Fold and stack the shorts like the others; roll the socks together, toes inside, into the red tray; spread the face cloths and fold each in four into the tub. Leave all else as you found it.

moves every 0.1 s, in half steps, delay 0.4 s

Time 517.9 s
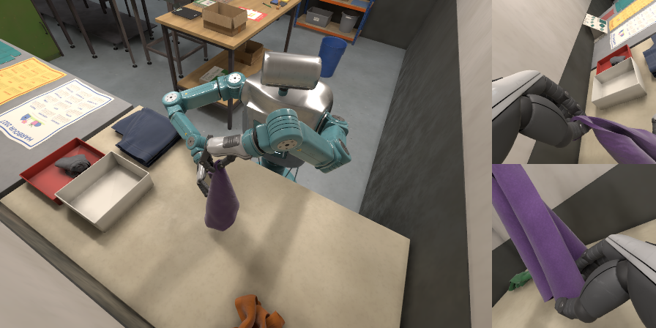C552 R490681364583526451449500414031t515524624i521570626m504571626e428674472 L488620344476597501597524496000t518458623i523444625m505448622e572625364

Rt501511498i500492498m500496499
Rt500502500i500498500m500499500
Rt501506499i500495499m500497499
Rt500497501i500502501m500499500
Rt500499500i500499500
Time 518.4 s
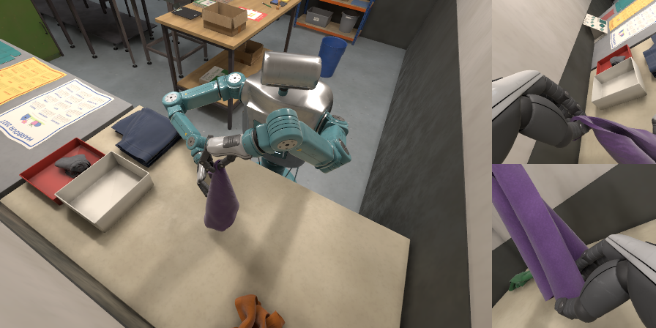C552 R490681364583526451449500414028t515526624i521568625m504568626e428674472 L488620344476597501597524496000t518458623i523444625m505448622e572625364

Rt500507498i500495499m500497499
Rt500499500i500501500m500500501
Rt500507499i500497499m500498500
Rt500496502i500502501m500500501
Rt500501500i500499500m500499499
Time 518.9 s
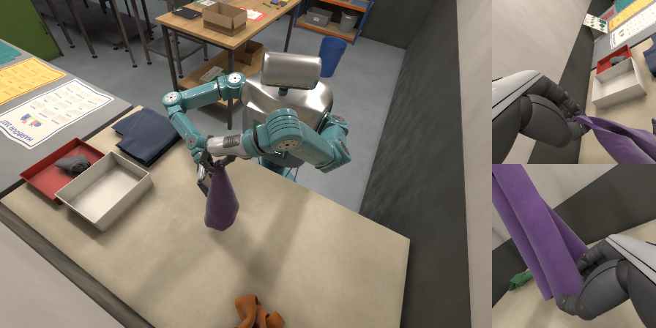C552 R490681364583526451449500414020t515530624i521564625m504566625e428674472 L488620344476597501597524496000t518458623i523444625m505448622e572625364

Rt501508498i500494499m500496499
Rt500501501i500498501m500496501
Ri500499501m500497501
Rt499499500i500501500m500500501
Rt501512496i499492497m500496498
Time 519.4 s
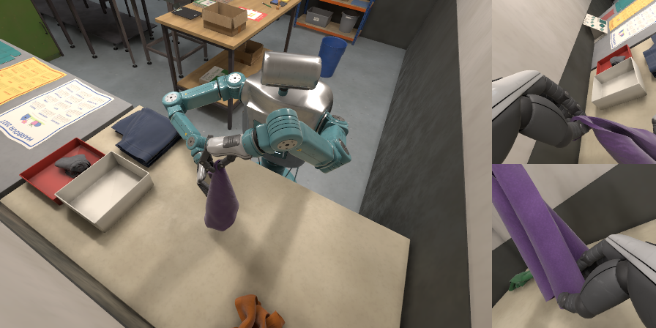C552 R490681364583526451449500414016t515533624i521562625m504564625e428674472 L488620344476597501597524496000t518458623i523444625m505448622e572625364

Rt500499500i500500501m500499500
Rt500498501i500501501m500497500
Rt500495502i500503501m500501501
Rt500507498i500495498m500497499
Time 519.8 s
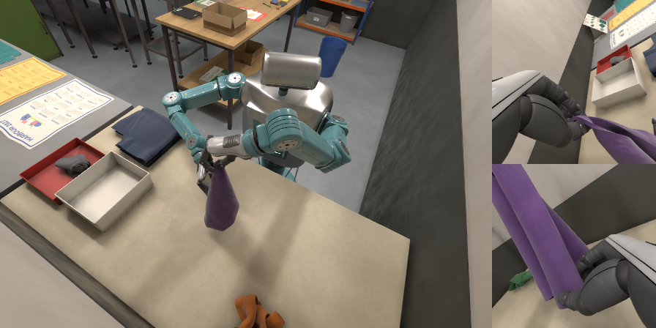C552 R490681364583526451449500414007t515537623i521558624m504561625e428674472 L488620344476597501597524496000t518458623i523444625m505448622e572625364

Rt501517494i500489496m500495497
Rt502522491i499486494m500492496
Rt500496501i500502501m500501501
Rt500504499i500497499m500500501
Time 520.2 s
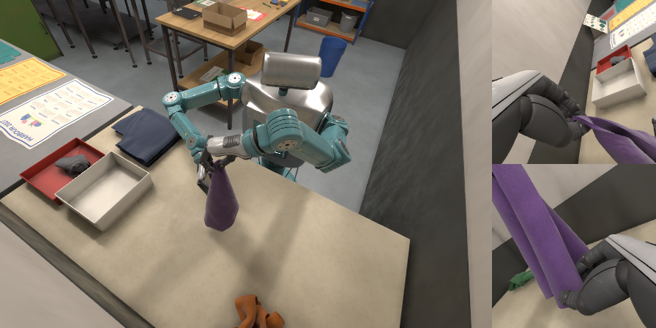C552 R490681364583526451449500414009t515535624i521559625m504559625e428674472 L488620344476597501597524496000t518458623i523444625m505448622e572625364

Rt502513495i500491497m500498499
Rt502519492i499487495m500494497
hold
hold
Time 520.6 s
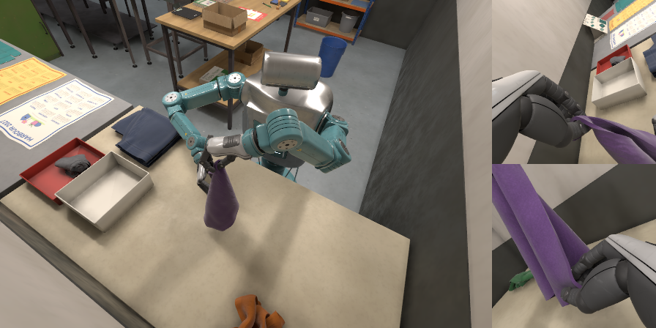C552 R490681364583526451449500414001t515540623i521557625m504556624e428674472 L488620344476597501597524496000t518458623i523444625m505448622e572625364

hold
hold
Ri500487495
hold
hold
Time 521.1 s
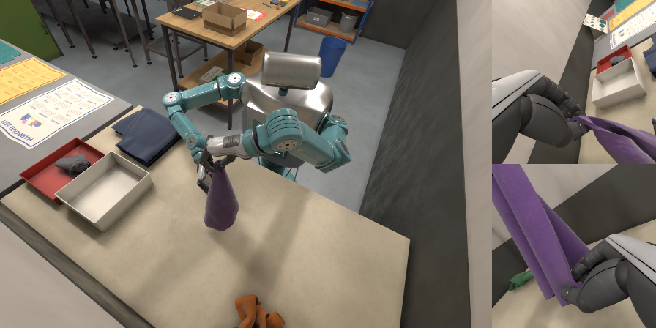C552 R490681364583526451449500414000t515541623i520556624m504554623e428674472 L488620344476597501597524496000t518458623i523444625m505448622e572625364

Rt502518493
Rm501496499
hold
Rt502518492m501495498
Ri499486494
Rt502519492
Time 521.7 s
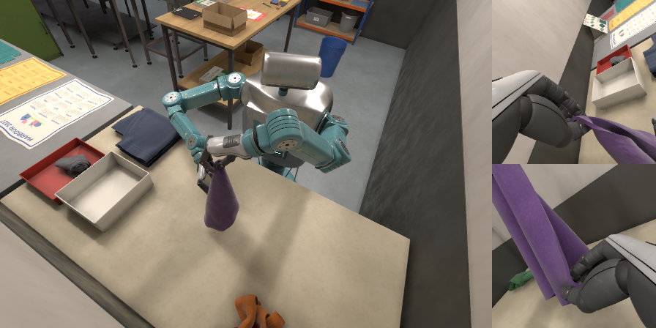C552 R490681364583526451449500414000t516542623i521556625m504554623e428674472 L488620344476597501597524496000t518458623i523444625m505448622e572625364

R497498503
R493496505503500503500 L504498501500496500500
R488490511505500507500 L510498501501492499500
R483484517505500510500 L516500500500488497500
R479480521505500512500m500494498 L519502503501484496500
R476478524506500514500 L520502504501482496500
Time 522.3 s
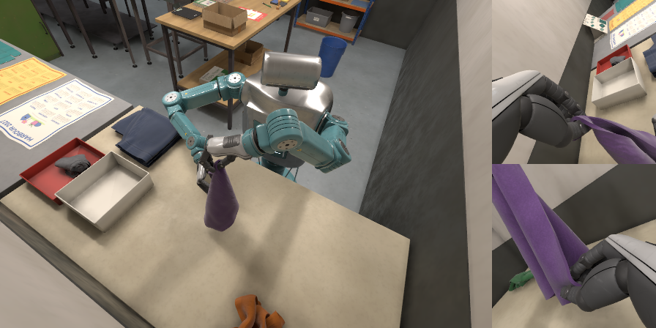C552 R490681365583527451449500414000t516542623i522556625m504554624e427673473 L488620345476597501597524497000t518458623i523444625m505448622e572625364

R477476525506500514500 L522502506501482496500
R477476525506500514500 L523502507500484497500e536496492
R480474525506500514500i498485494 L525502508500484497500e534496492
R480472525508500515500 L525502508501482496500e528496495
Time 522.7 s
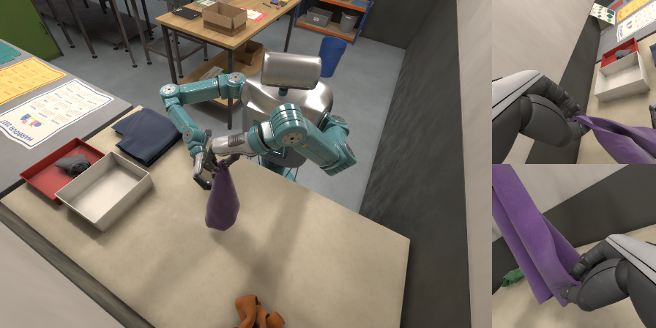C552 R486678368581534452449499414000t516542623i522556625m504554624e426666476 L491621345478598499597522506000t518458623i523444625m505448622e575625362

R483472525508498515500e500448524 L526502510501482496500
R483472525508500515500e500454527 L526504510501482496500
R486470525508500518500e504458520 L526506510501480496500
R487470523511502521500e504462517 L526508513501480496500
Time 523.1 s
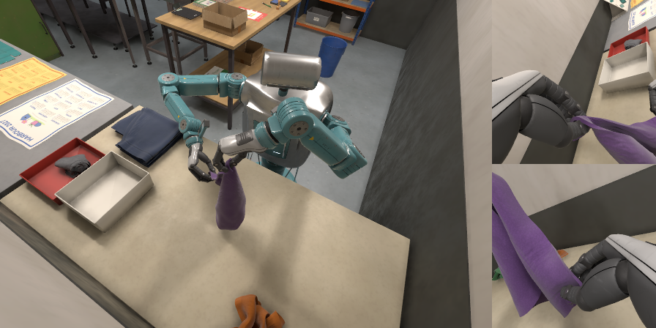C552 R481672375576546454449498414000t515542623i520556625m504553624e424653483 L497621346481598497596519520000t518458623i523444625m505448622e583625360

R489468525511502521500e506460514 L526508513502480494500
R492466525512502519500e506464511 L526510513504480496500
R492468525512502519500 L526512515504480496500
R492468525512502519500 L526514515501482496500
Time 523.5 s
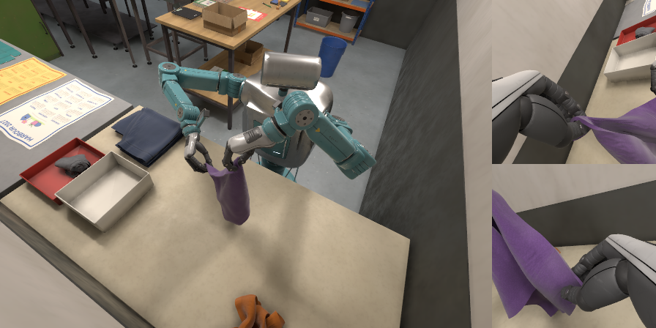C552 R477667379570556456449497414000t515542623i520556625m504553624e424646487 L502622348484599495593516532000t518458623i523444625m505448622e588624360

R493466526511502521500 L528516517501482496500
R494466524513502522500 L528516517504480496500
R497466524514502520500 L529516518504480496500
R499468523514502520500 L528518520502480494500
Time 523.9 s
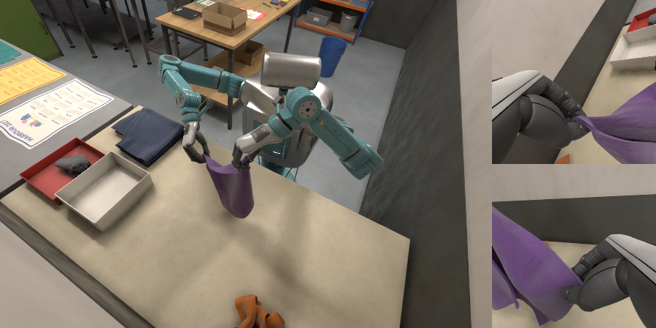C552 R475661385560569461448497415000t515542623i520556625m504553624e425639489 L508625351488599495588513546000t517458623i523444625m505448623e593623359

R501470523514502523500 L527518521502480494500
R504474522514502523500 L524518521502480494500
R507476519515502522500 L523518523504482496500
R508478518517500520500e520458486 L524518524504484496500
